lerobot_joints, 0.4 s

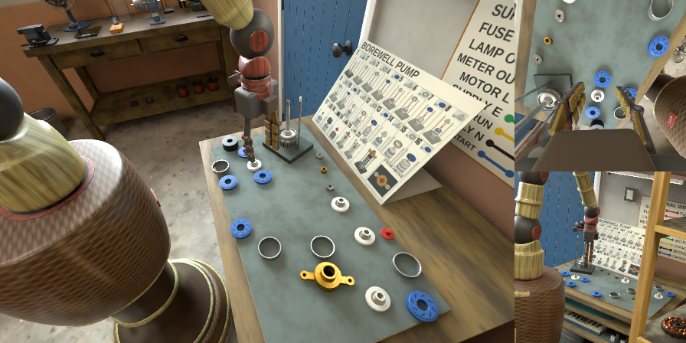R joints 18 9 36 103 1 32 65, 493 -144 126, 0 0 -100, -99 -12 0, 65. Torso joints 299. Base. Camera 218 -561 555, 36 59 -72, 81 -58 -8
{"j1.pos": 17.5, "j2.pos": 9.1, "j3.pos": 35.7, "j4.pos": 102.6, "j5.pos": 0.5, "j6.pos": 32.3, "j7.pos": 65.0, "grip.pos": 49, "t1.pos": 298.6, "forward.pos": 0.0, "left.pos": 0.0, "turn_left.pos": 0.0}

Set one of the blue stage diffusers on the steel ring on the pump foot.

{"j1.pos": 17.9, "j2.pos": 13.7, "j3.pos": 39.3, "j4.pos": 101.3, "j5.pos": 0.4, "j6.pos": 25.1, "j7.pos": 67.4, "grip.pos": 49, "t1.pos": 298.6, "forward.pos": 0.0, "left.pos": 0.0, "turn_left.pos": 0.0}
